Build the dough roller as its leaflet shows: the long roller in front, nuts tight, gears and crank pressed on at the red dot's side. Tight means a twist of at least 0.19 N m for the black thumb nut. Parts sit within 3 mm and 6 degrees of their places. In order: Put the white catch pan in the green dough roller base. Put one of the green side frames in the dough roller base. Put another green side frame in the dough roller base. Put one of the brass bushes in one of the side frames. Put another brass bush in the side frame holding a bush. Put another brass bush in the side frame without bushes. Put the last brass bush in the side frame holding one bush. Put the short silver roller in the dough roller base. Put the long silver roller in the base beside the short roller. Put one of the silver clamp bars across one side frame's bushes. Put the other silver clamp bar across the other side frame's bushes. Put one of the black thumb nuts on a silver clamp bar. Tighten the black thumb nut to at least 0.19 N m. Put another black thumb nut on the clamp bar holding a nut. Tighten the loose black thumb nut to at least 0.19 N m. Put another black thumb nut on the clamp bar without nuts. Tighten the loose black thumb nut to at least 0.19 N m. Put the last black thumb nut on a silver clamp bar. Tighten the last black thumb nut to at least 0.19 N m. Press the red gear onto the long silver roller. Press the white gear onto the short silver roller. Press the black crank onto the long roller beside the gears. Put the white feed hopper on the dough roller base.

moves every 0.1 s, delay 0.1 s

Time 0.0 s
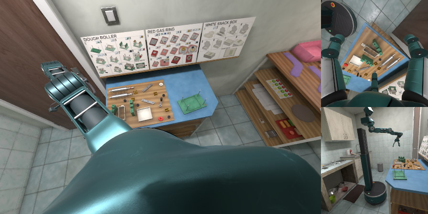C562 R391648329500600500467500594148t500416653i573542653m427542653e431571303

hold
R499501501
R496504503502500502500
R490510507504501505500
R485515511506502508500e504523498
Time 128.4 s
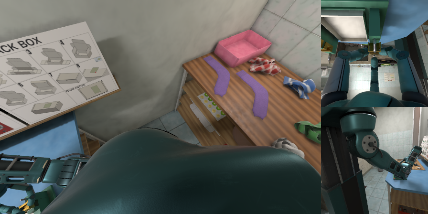C562 R377633221541578452591468525021t500478651i518511652m488507649e428613250

Ri491500497
Ri491500497
Ri491500497
Ri491500497
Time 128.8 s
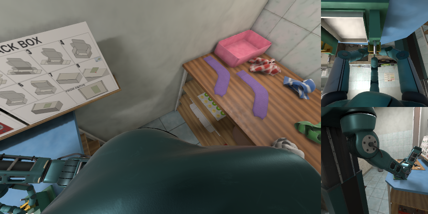C562 R377634221541578452591468525021t500478651i518511652m488507649e428613250

Ri491500497
Ri491500497
R501502501i491500497
R501505501i491500497
R500507500i491500497
R500508500i491500497
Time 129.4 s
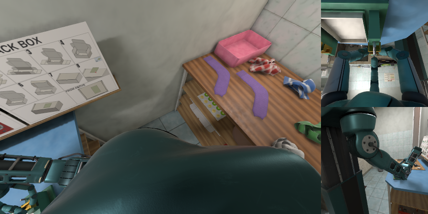C562 R377635221541578452591468525021t500478651i518510652m488507649e428614250

R500507500i491500497
R500506501i491500497
Ri491500497
R500502500i491500497
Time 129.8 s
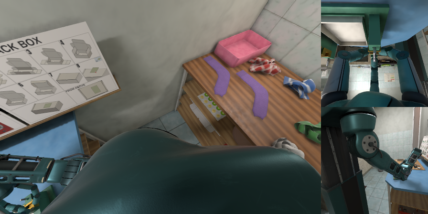C562 R377638221541578452591468525021t500478651i518510652m488507649e429615250

R500500500i491500497
Ri492500498
Ri491500497
Ri491500497
R500500500i492499497
Rt500502499i496500499
Rt500499500i501500500
Rt500499500m499501500
Rt500498500i502501500m498501500
Rt500498500i502501500m497502500
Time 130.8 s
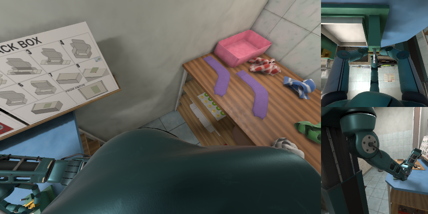C562 R377638221541578452591468525024t500476652i519511652m487507649e429615250

Rm498501500
hold
Rt500501500
R500496500
R500491500i501500500m499500500
R502483502500501500500t500499500i502501500m498501500
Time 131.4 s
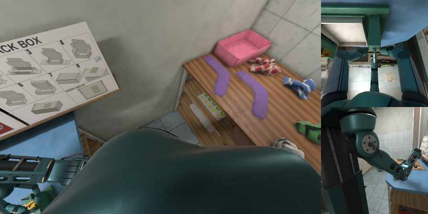C562 R377637221541578452591468525028t500476652i521512652m485509649e429615250

R505478506500502500500
R508473511499503501500t500497500i502501500m494503502
R511472515499504501500m493504502
R514479518499505501500i501501500m494504502
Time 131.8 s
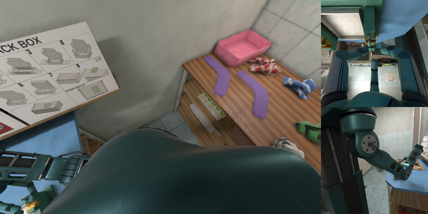C562 R379628224538578450593469522033t500474652i523513652m482511650e428614251

R516491519498506500500t500499501m496502502
R516502520498506500500
R515509520498506501500m498501501
R515511519499505501500
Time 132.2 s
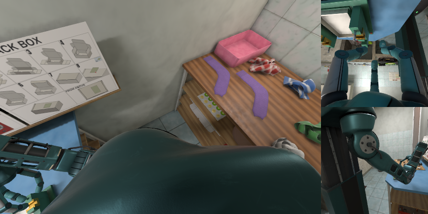C562 R385625231532577446595471515039t500472653i524514652m476514652e432617256

R515512518499505501500
R514512518499505500500
R514512518499505500500
R514511518499505501500
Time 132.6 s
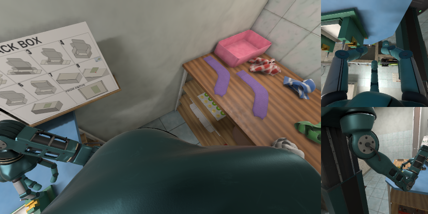C562 R391630239527577442596472508039t500472653i524514652m476514652e439623260

R514511518499505501500
R512510515499504501500
R509509512499503500500
R506505507500502500500
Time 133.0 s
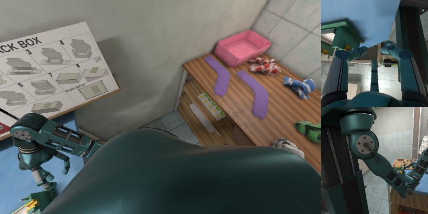C562 R396634245522576439597474502039t500472653i524514652m476514652e446628263

R502502503500501500500
hold
hold
hold
B496500500
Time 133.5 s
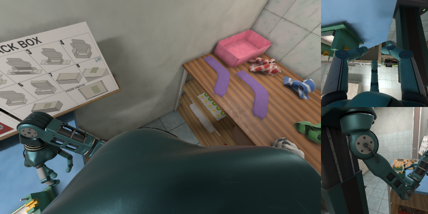C562 R397635247521576439597474500039t500472653i524514652m476514652e449629264

B486500500
B472500500
B459500501
B448500501
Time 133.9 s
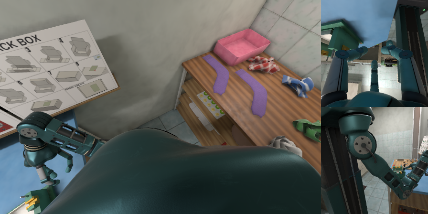C562 R397635246521576438596474501039t500472653i524514652m476514652e449629262

B440500501
B435500501
B433500501
B434500500
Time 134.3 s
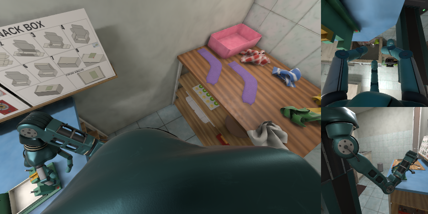C562 R397635247521576439597474500039t500472653i524514652m476514652e448629264

B439500500
B446500500
B455500500
B467500500
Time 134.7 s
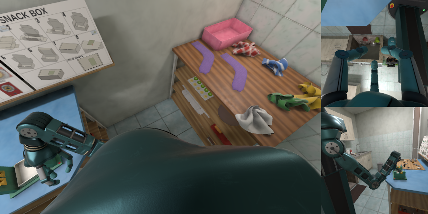C561 R397635247521576439597474500039t500472653i524514652m476514652e448629265

B480500500
hold
B499500504
B501500510
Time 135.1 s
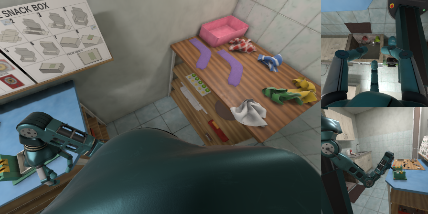C561 R397635247521576439597474500039t500472653i524514652m476514652e448629265

R500500501 B501500517
B501500524
B500500531
R500500499 B500500537
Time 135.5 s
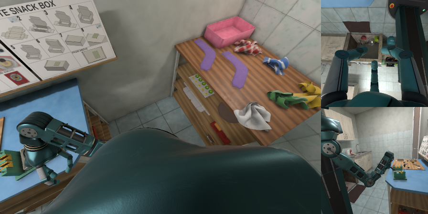C562 R397635247521576439597474500039t500472653i524514652m476514652e448629264

B500500542
B500500548
B500500554
B500500560
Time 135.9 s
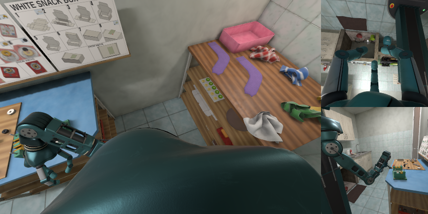C562 R397635246521576439597474500039t500472653i524514652m476514652e448629264

B500500565
B500500569
B500500573
R500500499 B500500577
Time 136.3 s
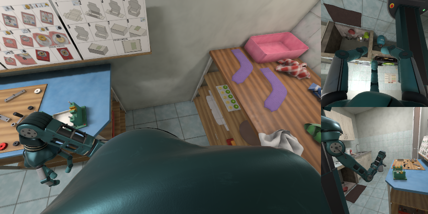C562 R397635247521576439597474500039t500472653i524514652m476514652e448629264

B500500580
B500500583
B499500586
B499500588
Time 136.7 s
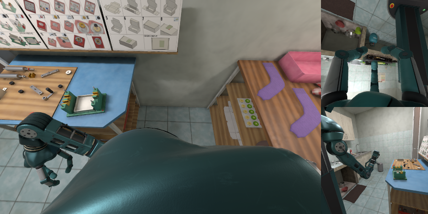C562 R397635246521576439597474500039t500472653i524514652m476514652e448629264

B500500589
B500500590
B500500591
B500500591
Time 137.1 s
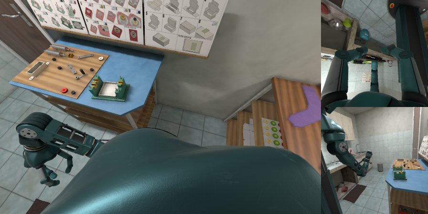C562 R397635246521576439596474500039t500472653i524514652m476514652e448629264

B500500590
B500500589
B500500588
B500500586
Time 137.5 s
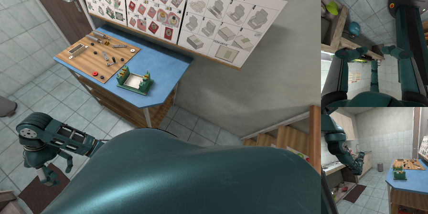C562 R397635246521576439596474501039t500472653i524514652m476514652e448629264

B500500584
B500500580
B500500576
B500500573
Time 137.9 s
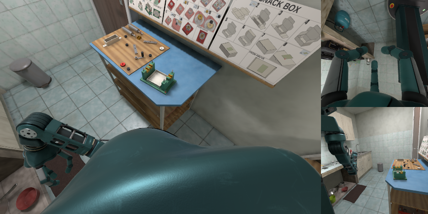C562 R397635246521576439596474500039t500472653i524514652m476514652e448629264

B500500569
B500500564
B500500559
B500500553
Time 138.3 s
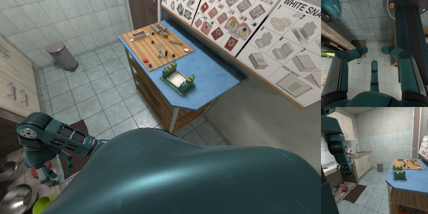C562 R397635246521576439597474500039t500472653i524514652m476514652e448629264

R500500501 B500500548
B500500542
B500500537
B500500530
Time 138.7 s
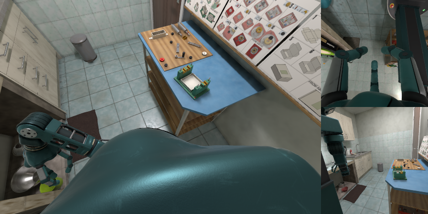C562 R397635247521576439596474500039t500472653i524514652m476514652e448629263

B500500523
B500500517
R501500501 B500500511
hold
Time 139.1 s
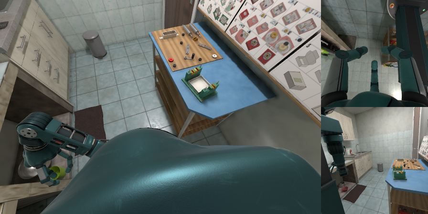C562 R397635247521576439597474500039t500472653i524514652m476514652e448629264

hold
hold
B500500500
B503500500
B508500500
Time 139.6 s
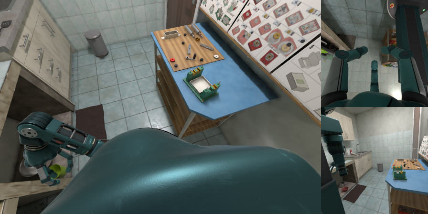C562 R397635247521576439597474500039t500472653i524514652m476514652e449629264

B514500500
B520500499
B526500499
B531500499
